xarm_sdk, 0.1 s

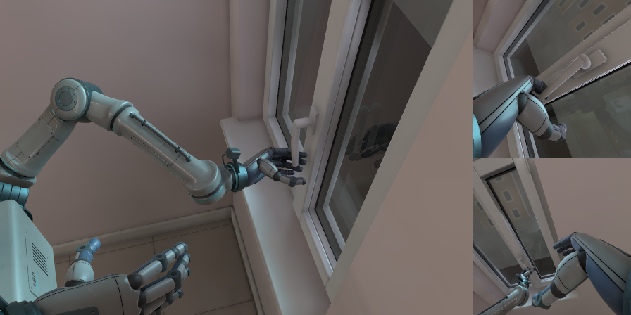R 365 -223 1485, 44 72 -53, 88 -46 10, 93, tips 15 -10 122, 21 103 119, 4 105 123, -13 105 119, -28 101 98. L 725 0 1184, 83 -54 -12, -50 -82 28, 70, tips 15 -11 122, 21 -98 120, 4 -93 123, -13 -86 120, -28 -86 105. Camera 404 -478 1972, 20 57 -80, 94 -34 0
right.set_servo_cartesian([365.1, -222.9, 1484.5, 168.9, -57.1, 72.0])
right.set_gripper_position(850)
right.move_thumb(14.8, -9.7, 122.0)
right.move_index(21.3, 103.4, 119.1)
right.move_middle(3.9, 105.1, 122.9)
right.move_ring(-12.6, 105.4, 119.5)
right.move_little(-28.4, 101.5, 98.4)
left.set_servo_cartesian([724.5, -0.4, 1183.7, 112.7, -72.1, 35.0])
left.set_gripper_position(636)
left.move_thumb(14.7, -10.8, 122.0)
left.move_index(20.5, -98.0, 120.5)
left.move_middle(3.8, -92.8, 122.9)
left.move_ring(-13.3, -86.0, 119.5)
left.move_little(-27.6, -85.5, 105.4)

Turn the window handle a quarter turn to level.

right.set_servo_cartesian([366.5, -225.5, 1484.6, 169.0, -57.1, 71.9])
left.set_servo_cartesian([723.6, -42.1, 1206.2, 94.6, -65.8, 50.4])
left.set_gripper_position(458)
left.move_thumb(14.8, -10.9, 122.0)
left.move_index(20.6, -72.7, 123.5)
left.move_middle(3.8, -77.6, 122.4)
left.move_ring(-12.5, -84.8, 119.6)
left.move_little(-27.5, -85.2, 105.7)
